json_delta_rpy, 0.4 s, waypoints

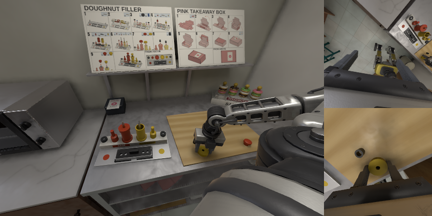R 225 -388 24, 0 0 -100, -71 -70 0, 50. L 330 200 468, 0 0 -100, 0 -100 0, 110. Base. Head -38 36. Camera 109 -53 486, 64 -49 -59, -61 -79 0

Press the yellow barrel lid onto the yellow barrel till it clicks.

{"right": {"position": {"x": 13.4, "y": 12.2, "z": 24.4}, "rotation": {"roll": -0.2, "pitch": 0.2, "yaw": -2.2}, "grip": 0.36}, "head": {"pan": 0.1, "tilt": -0.1}}
